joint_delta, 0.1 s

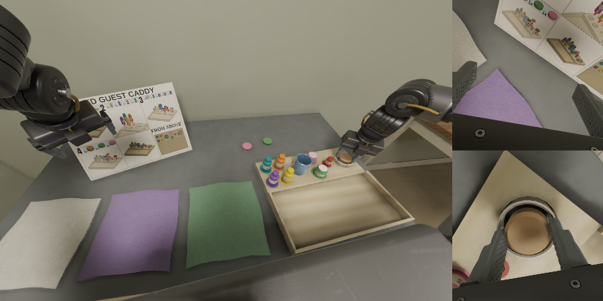R joints 114 78 -121 104 -78 -4 -26, 421 -579 59, 11 -9 -99, -64 -77 0, 48. L joints 142 27 -125 131 -75 7 -142, 482 285 264, 40 28 -87, 57 -82 0, 110. Torso joints 662. Base. Head -11 49. Camera 127 -16 555, 65 -13 -75, -20 -98 0

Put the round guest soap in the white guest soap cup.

R500500500500500500500512 B500500500
